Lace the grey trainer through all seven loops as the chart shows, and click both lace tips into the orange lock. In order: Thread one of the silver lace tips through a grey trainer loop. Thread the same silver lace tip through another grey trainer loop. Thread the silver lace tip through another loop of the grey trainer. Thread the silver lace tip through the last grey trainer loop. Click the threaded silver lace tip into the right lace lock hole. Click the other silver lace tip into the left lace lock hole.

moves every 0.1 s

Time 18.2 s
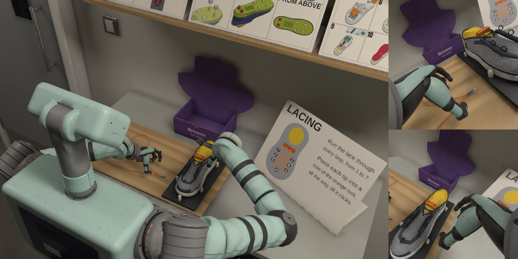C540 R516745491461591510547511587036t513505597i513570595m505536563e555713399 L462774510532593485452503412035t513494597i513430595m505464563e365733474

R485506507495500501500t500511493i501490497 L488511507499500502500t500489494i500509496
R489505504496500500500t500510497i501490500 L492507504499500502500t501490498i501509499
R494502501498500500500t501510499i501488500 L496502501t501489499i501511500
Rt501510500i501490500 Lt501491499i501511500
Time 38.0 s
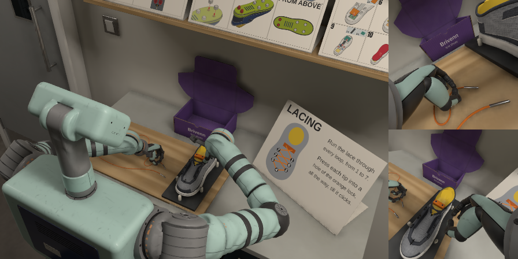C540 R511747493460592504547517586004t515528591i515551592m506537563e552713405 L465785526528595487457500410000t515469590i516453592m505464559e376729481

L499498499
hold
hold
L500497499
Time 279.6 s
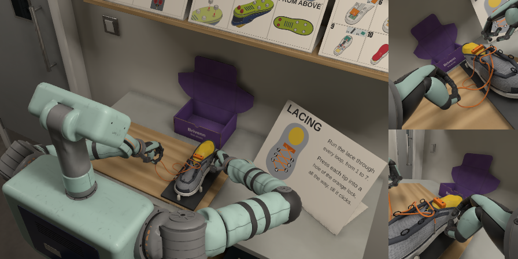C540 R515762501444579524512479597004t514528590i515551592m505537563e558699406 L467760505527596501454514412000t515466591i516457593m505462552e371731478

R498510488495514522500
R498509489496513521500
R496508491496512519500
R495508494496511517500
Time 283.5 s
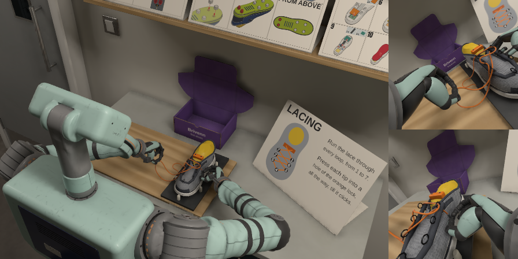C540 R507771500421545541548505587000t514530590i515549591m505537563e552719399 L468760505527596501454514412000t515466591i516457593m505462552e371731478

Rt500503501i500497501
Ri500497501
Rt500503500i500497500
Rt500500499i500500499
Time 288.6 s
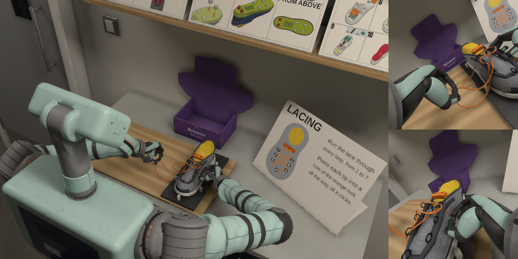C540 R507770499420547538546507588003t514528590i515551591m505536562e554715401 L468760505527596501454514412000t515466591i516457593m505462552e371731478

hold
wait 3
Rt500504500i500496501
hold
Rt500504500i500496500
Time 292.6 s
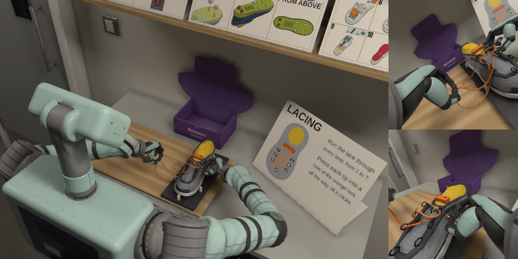C540 R509768501424562521525499597000t516533590i516545592m505537553e551718402 L467760505527596501454514412000t515466591i516457593m505462552e371731478

R500495501502497490500
R500495501502497490500
R500494501503497490500
R499494502502498489500t500504498i500496498
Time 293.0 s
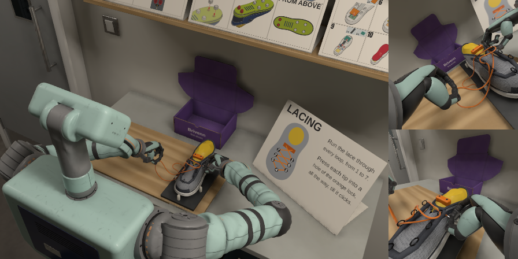C540 R510766503433572520520492598000t516533590i516545592m505537553e553711405 L467760505527596501454514412000t515466591i516457593m505462552e371731478

R499494501502500488500e504477511
R498494499503501488500t500505498i501495498e501499499
R497493499503502487500i501496498
R498493499503504486500
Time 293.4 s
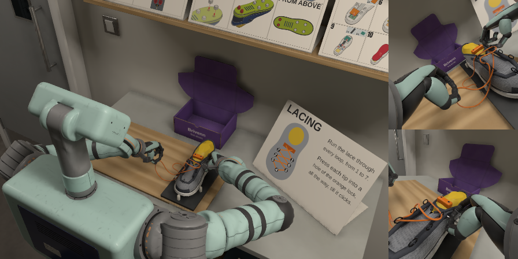C540 R510765503450583523518484597000t516532590i516544592m505537553e554710405 L467760505527596501454514412000t515466591i516457593m505462552e371731478

R499494499504504486500t500506497i500496497
R499493499504504486500i501494497
R499493499503503486500t500507496i501493496
R499494499502502487500t501508496
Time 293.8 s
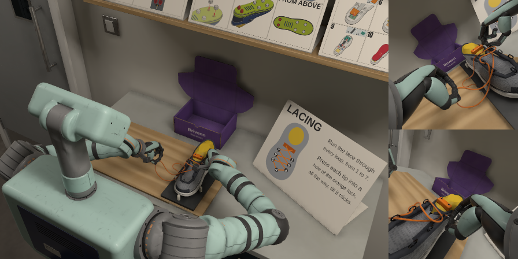C540 R511762503470590530519475595000t515533590i516545592m505537553e551717402 L467760505527596501454514412000t515466591i516457593m505462552e371731478

R498494499501501488500t501506497i501495497
R498494499501501488500t501504498i501497498
R498494499501501489500t500504498
R498495498501501492500
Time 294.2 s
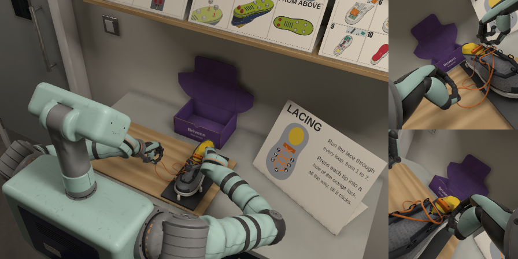C540 R511761503487594532516470594000t516533590i516545592m505537553e550719403 L467760505527596501454514412000t515466591i516457593m505462552e371731478

R498496499501500495500
R499498499
hold
hold
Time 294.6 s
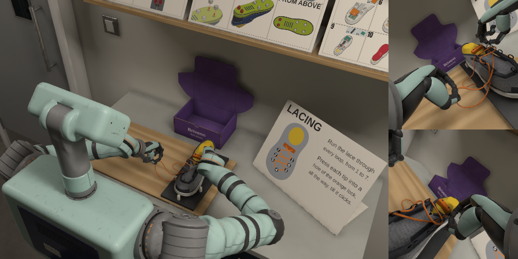C540 R510760503491594533514468594000t515533590i516545592m505537553e549719403 L467760505527596501454514412000t515466591i516457593m505462552e371731478

hold
hold
hold
R500499499
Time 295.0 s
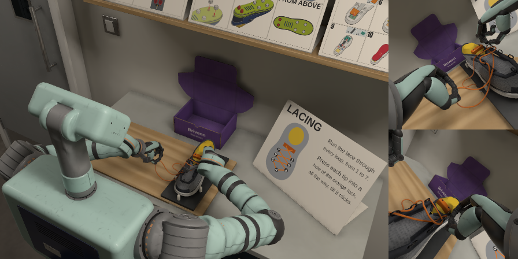C540 R510760503491594533514468594000t515533590i516545592m505537553e549719403 L467760505527596501454514412000t515466591i516457593m505462552e371731478

hold
R500499499
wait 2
R498497499498498496500 L497498500
R497494500497496492500 L495497501
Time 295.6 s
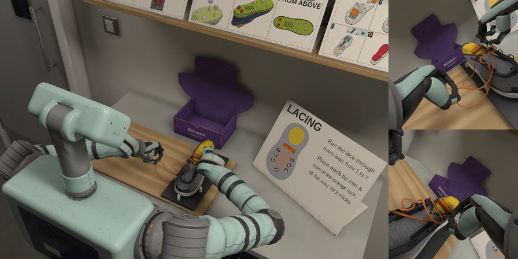C540 R510760503493595532512469594000t515533590i516545592m505537553e549718404 L467760505527596501454514412000t515466591i516457593m505462552e370731478

R496493501497495492500 L493497502
R495494501496494492500 L492497503
R495495501497493495500 L492496503
R495495502499492499500i501495497 L492496503
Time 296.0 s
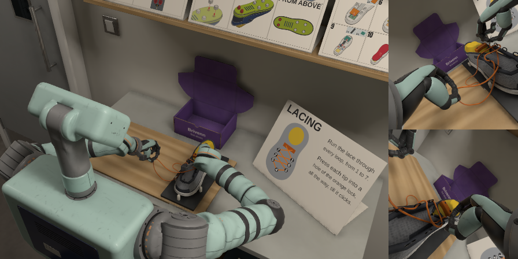C540 R509758504501596527502473596000t515533590i516545592m505537553e550714408 L464760507527596501454514412000t515466591i516457593m505462552e367729478

R494496502500490501500i500496497 L492496503
R494498502500490502500 L492497504
R495499502500492503500 L493497503
R496498501501494503500t501503499i501497499 L495497501
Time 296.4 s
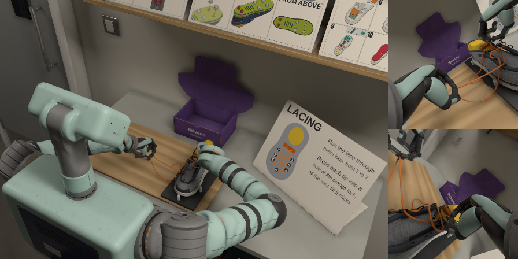C540 R506758505496596527489473596000t515533590i516545592m505537553e550710410 L461759509527596501454514412000t515466591i516457593m505462552e364727478

Rt500501500i500499500 L497498500
R499499499500499500500t500499500i500501500
Rt500498500
Rt500497500i500502500
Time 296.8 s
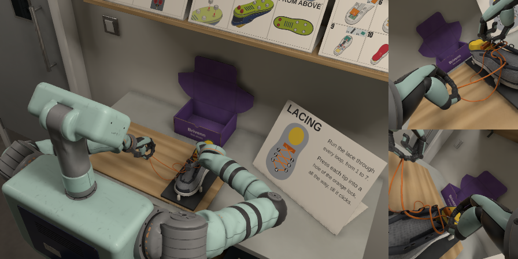C540 R505758506493596527485472595000t515532591i516545592m505537553e551709410 L460758509527596501454514412000t515466591i516457593m505462552e363727478

Rt500496500i499505500m500500501
Rm500499503
R500498498t500497500
hold
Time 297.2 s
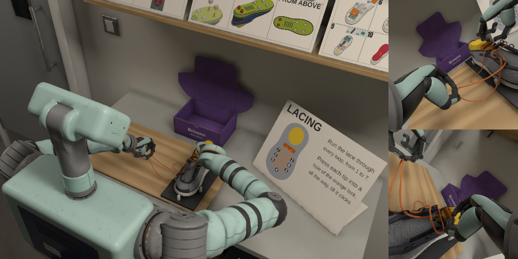C540 R505758506493596527485473595002t515529590i515550592m505537555e551709410 L460758509527596501454514412000t515466591i516457593m505462552e363727478

hold
L499498499
L493497503
L486495507
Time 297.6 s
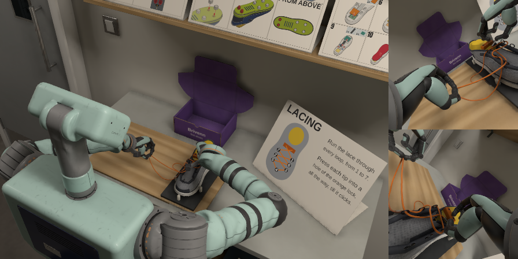C540 R505758506493596527485472595003t515528590i515551592m505536556e551709410 L459758509527596501454514412000t515466591i516457593m505462552e362726478

R501496499e501495502 L483494508
R502494500e502493502 L484495507
R504491500t500501500m500500502 L485495507
R505489499m500500504 L486495506500500500500
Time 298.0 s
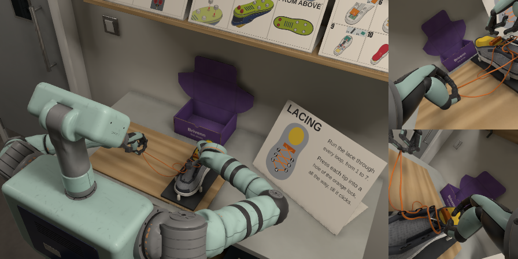C540 R506756506493596527485472595003t515528590i515551592m505536556e552707410 L451756514528596501454514412000t515466591i516457593m505462552e355722478

R504490499m500500505 L489496504
R503492499 L492497503
R502494499 L496497502
Rt500499500m500500502 L499498500
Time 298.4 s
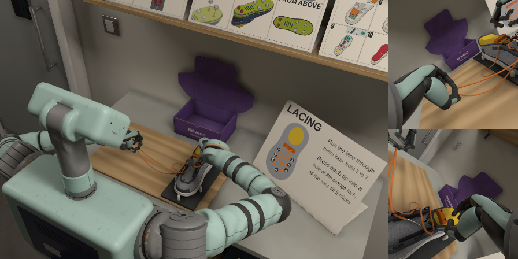C540 R508753506493596527485472595002t515529590i515551592m505536561e553705410 L448755516528596501454514412000t515466591i516457593m505462552e352719477

hold
hold
hold
hold
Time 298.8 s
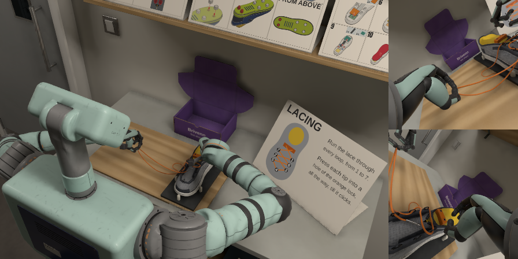C540 R508753506493596527485472595003t515528590i515551592m505536562e553705410 L448756516528596501454514412000t515466591i516457593m505462552e352719477

hold
hold
hold
hold
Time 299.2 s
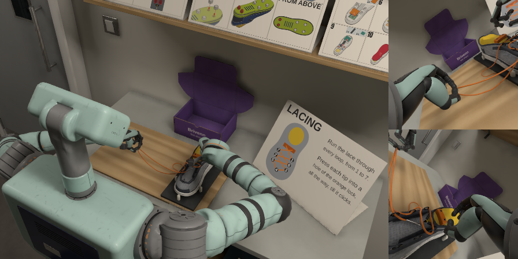C540 R508753506493596527485472595003t515528590i515551592m505536562e553705410 L448756516528596501454514412000t515466591i516457593m505462552e352719477

hold
hold
hold
hold
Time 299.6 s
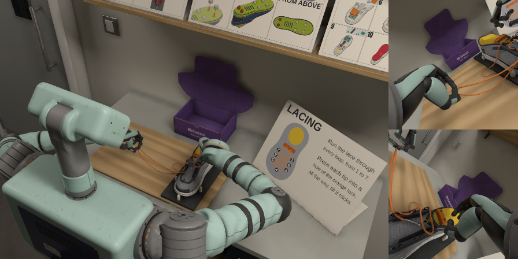C540 R508753506493596527485472595003t515528590i515551592m505536562e553705410 L448756516528596501454514412000t515466591i516457593m505462552e352719477

hold
hold
hold
hold
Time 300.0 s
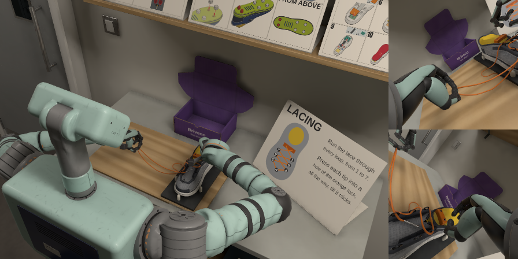C540 R508753506493596527485472595003t515528590i515551592m505536562e553705410 L448756516528596501454514412000t515466591i516457593m505462552e352719477

hold
hold
hold
hold
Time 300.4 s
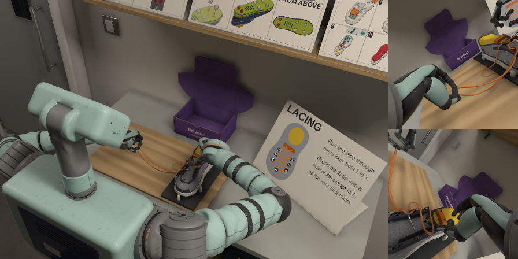C540 R508753506493596527485472595003t515528590i515551592m505536562e553705410 L448756516528596501454514412000t515466591i516457593m505462552e352719477

hold
hold
hold
hold
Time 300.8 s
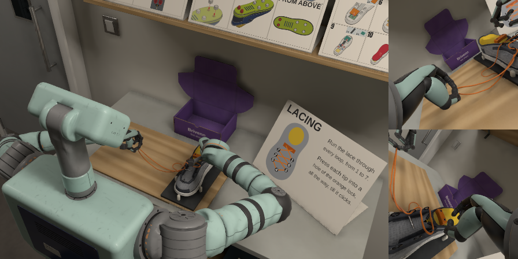C540 R508753506493596527485472595003t515528590i515551592m505536562e553705410 L448756516528596501454514412000t515466591i516457593m505462552e352719477

hold
hold
hold
hold
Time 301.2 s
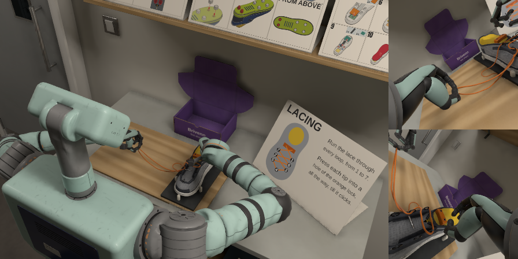C540 R508753506493596527485472595003t515528590i515551592m505536562e553705410 L448756516528596501454514412000t515466591i516457593m505462552e352719477

hold
hold
hold
hold
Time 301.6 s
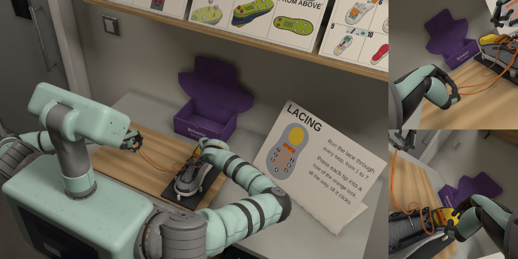C540 R508753506493596527485472595003t515528590i515551592m505536562e553705410 L448756516528596501454514412000t515466591i516457593m505462552e352719477

hold
hold
hold
hold
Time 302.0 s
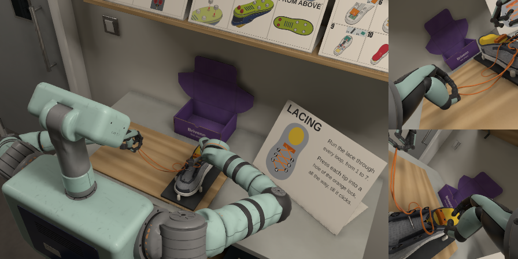C540 R508753506493596527485472595003t515528590i515551592m505536562e553705410 L448756516528596501454514412000t515466591i516457593m505462552e352719477

hold
hold
hold
R499498498498503503500 L502492497502500504500
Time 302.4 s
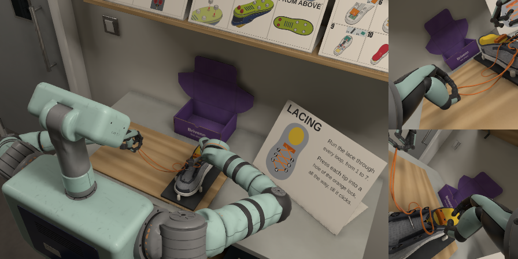C540 R508753506493596527485472595003t515528590i515551592m505536562e553705410 L448756516528596501454514412000t515466591i516457593m505462552e352719477

R497496498496506505500 L503485495505500508500
R496495497496508507500 L505481494506500510500
R496495497495510508500 L506480494506500511500
R496495497494511509500 L505479493506500510500
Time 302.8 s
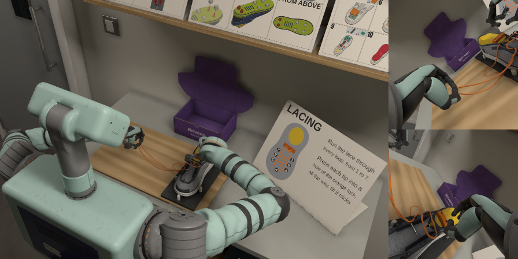C540 R506751505486597521499478598003t515528590i515551592m505536562e552705411 L449749514514599509452514413000t515466591i516457593m505462552e358717482

R495495497493511509500 L504479493504500507500e514490513
R495495497493512509500 L504480493502500504500
R495494497494512509500 L503482494
R495495497494510508500 L502483494
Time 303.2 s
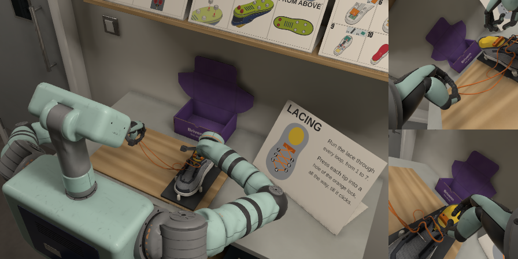C540 R504750504476596515519490598003t515528590i515551592m505536562e551706412 L450741512507599513451514414000t515466591i516457593m505462552e362714486

R496495497494509507500 L502483494
R497496497496508506500 L502485494
R498497498497505505500 L501487496
R499497498498503502500 L499488498
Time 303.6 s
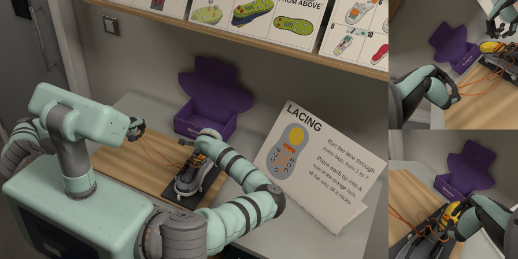C540 R502749504469594511530499595003t515528590i515551592m505536562e550705414 L451735510507599513452515414000t515466591i516457593m505462552e364711488

L497490499
R499498499500500500500 L496491500
L496491500
R500499499 L496492500
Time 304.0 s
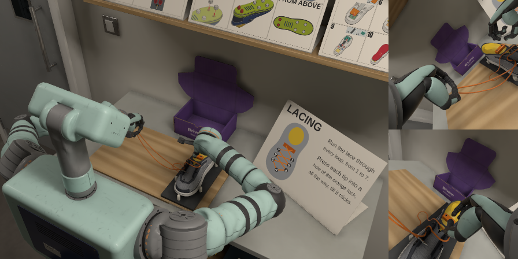C540 R502748504468594511532500595003t515528590i515551592m505536562e550705414 L450731510507599513451514414000t515466591i516457593m505462552e363708489

L496494501
L497495501
L498495500
hold
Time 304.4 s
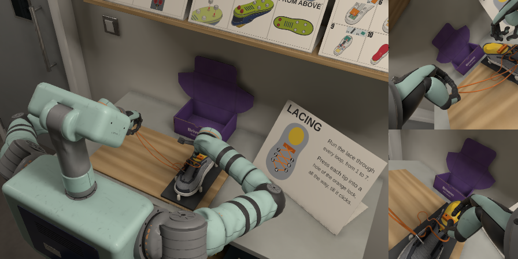C540 R502749504468594511532500595003t515528590i515551592m505536562e550705414 L448729511507599512451514414000t515466591i516457593m505462552e361707489

L499498499
hold
hold
hold
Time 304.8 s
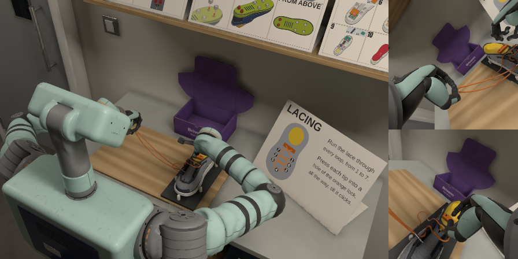C540 R502749504468594511532500595003t515528590i515551592m505536562e550705414 L448729511507599512451514414000t515466591i516457593m505462552e361706489

hold
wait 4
R499497499499501502500 L502494499
R498496500499503504500 L504490501
R497496502498504505500 L506487502
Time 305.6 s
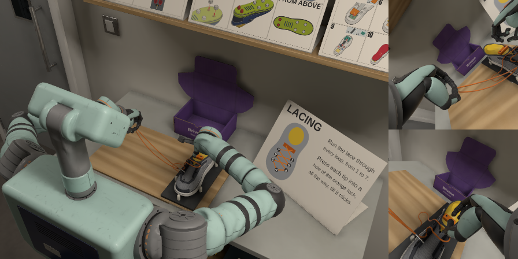C540 R501748504465593510534502594003t515528590i515551592m505536562e549705414 L449727512507599513451514414000t515466591i516457593m505462552e362706490

R496496502497504505500 L507485502
R496495502497505506500 L506486504
R496495503497505507500 L505487505
R495495503497505506500 L505489507
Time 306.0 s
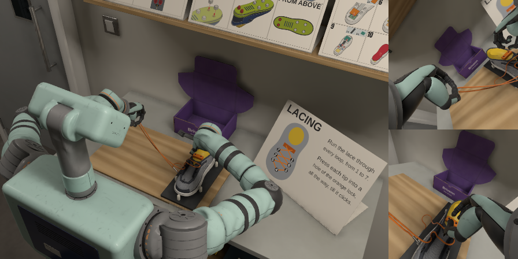C540 R499747506457590508540511591003t515528590i515551592m505536562e548705416 L452722514507599512451514414000t515466591i516457593m505462552e365702492

R495495502497505506500 L505492509
R496496502497505506500 L505493511
R496496502498504505500 L505494511
R497496501499503504500 L503495509
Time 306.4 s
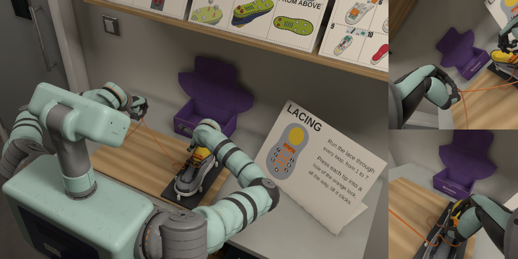C540 R497745507450586508545518587003t515528590i515551592m505536562e546704418 L454719519507599512451514414000t515466591i516457593m505462552e368701494

R498496500499503504500 L502497506
L501498502
hold
hold
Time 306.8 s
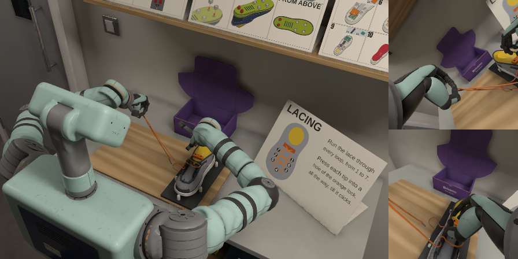C540 R496745507447585508547521586003t515528590i515551592m505536562e546704418 L454719521507599512451514414000t515466591i516457593m505462552e369701494

hold
hold
hold
hold
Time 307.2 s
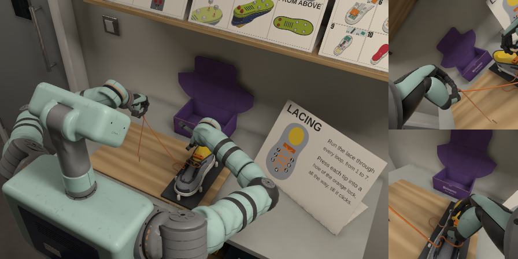C540 R496745507447585508547521586003t515528590i515551592m505536562e546704418 L454719521507599512451514414000t515466591i516457593m505462552e368701494

hold
hold
hold
hold
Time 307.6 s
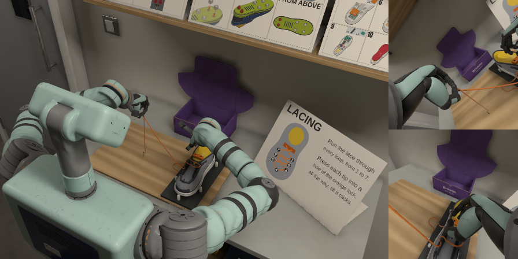C540 R496745507448585508547521586003t515528590i515551592m505536562e546704418 L454719521507599512451514414000t515466591i516457593m505462552e368701494

hold
hold
hold
hold
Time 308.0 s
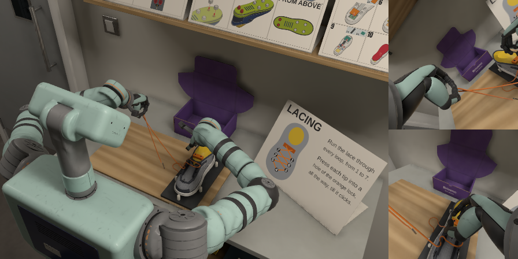C540 R496745507448585508547521586003t515528590i515551592m505536562e546704418 L454719521507599512451514414000t515466591i516457593m505462552e368701494

hold
hold
hold
hold
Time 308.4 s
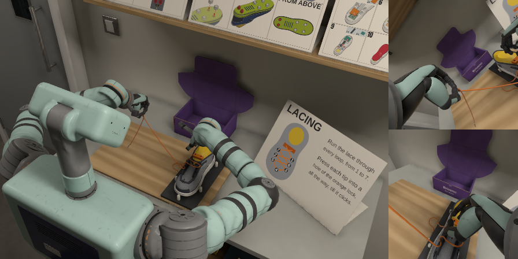C540 R496745507448585508547521586003t515528590i515551592m505536562e546704418 L454719521507599513451514414000t515466591i516457593m505462552e368701494

hold
hold
hold
hold
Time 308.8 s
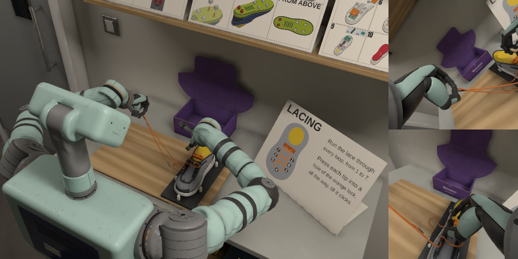C540 R496745507448585508547521586003t515528590i515551592m505536562e546704418 L454719521507599512451514414000t515466591i516457593m505462552e368701494

hold
hold
hold
hold
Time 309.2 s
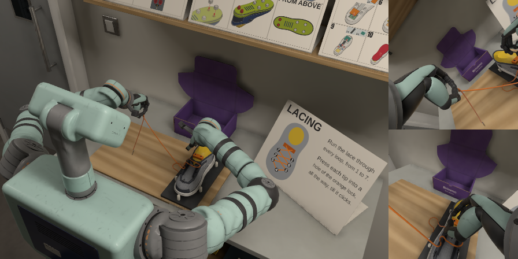C540 R496745507448585508547521586003t515528590i515551592m505536562e546704418 L454719521507599512451514414000t515466591i516457593m505462552e368701494

hold
hold
hold
hold
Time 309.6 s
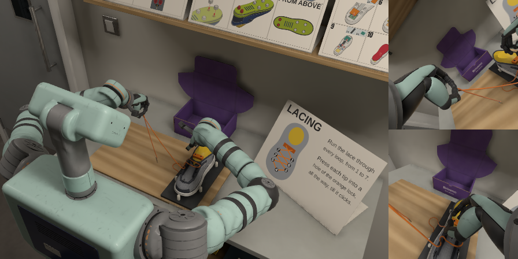C540 R496745507448585508547521586003t515528590i515551592m505536562e546704418 L454719521507599513451514414000t515466591i516457593m505462552e368701494

hold
hold
hold
hold
